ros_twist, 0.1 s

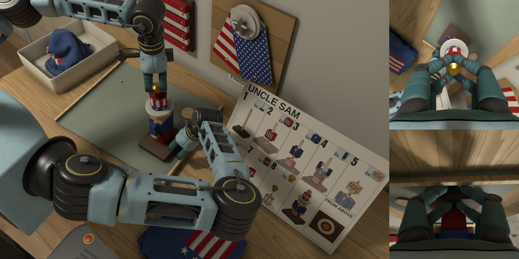R 429 -188 37, 2 45 -89, -100 4 -1, 22, tips 18 -19 130, 19 19 130, -19 12 128, -19 -12 128. L 433 -125 264, 0 0 -100, 81 58 0, 0, tips 20 6 129, 19 -9 130, -19 -7 129, -19 5 129. Base. Camera -70 -560 935, 51 32 -80, 53 -85 -1

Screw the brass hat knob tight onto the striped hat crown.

right_twist: {linear: {x: 0.000, y: 0.000, z: 0.000}, angular: {x: 0.00, y: 0.00, z: 0.00}}
right_gripper: {position: 0.028}
right_thumb: {thumb_x: 0.000, thumb_y: 0.000, thumb_z: 0.000}
right_index: {index_x: 0.000, index_y: 0.000, index_z: 0.000}
right_middle: {middle_x: 0.000, middle_y: 0.000, middle_z: 0.000}
right_ring: {ring_x: 0.000, ring_y: 0.000, ring_z: 0.000}
left_twist: {linear: {x: 0.000, y: 0.000, z: 0.000}, angular: {x: 0.00, y: 0.01, z: -2.03}}
left_gripper: {position: 0.000}
left_thumb: {thumb_x: 0.002, thumb_y: 0.020, thumb_z: 0.013}
left_index: {index_x: 0.000, index_y: -0.030, index_z: 0.020}
left_middle: {middle_x: 0.000, middle_y: -0.027, middle_z: 0.019}
left_ring: {ring_x: 0.000, ring_y: 0.026, ring_z: 0.019}
cmd_vel: {linear: {x: 0.000, y: 0.000}, angular: {z: 0.00}}
